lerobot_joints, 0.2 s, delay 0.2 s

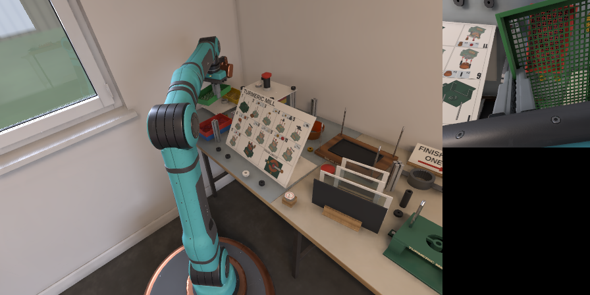R joints -51 3 87 0 90 30, 457 486 247, 0 0 -100, -35 94 0, 3. Base. Camera -16 -495 754, 33 73 -60, 85 -51 -15
{"j1.pos": -50.8, "j2.pos": 3.0, "j3.pos": 87.3, "j4.pos": 0.1, "j5.pos": 89.6, "j6.pos": 30.0, "grip.pos": 3, "forward.pos": 0.0, "left.pos": 0.0, "turn_left.pos": 0.0}

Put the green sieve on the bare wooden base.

{"j1.pos": -41.7, "j2.pos": 2.2, "j3.pos": 81.6, "j4.pos": 0.2, "j5.pos": 96.3, "j6.pos": -6.4, "grip.pos": 3, "forward.pos": 0.0, "left.pos": 0.0, "turn_left.pos": 0.0}
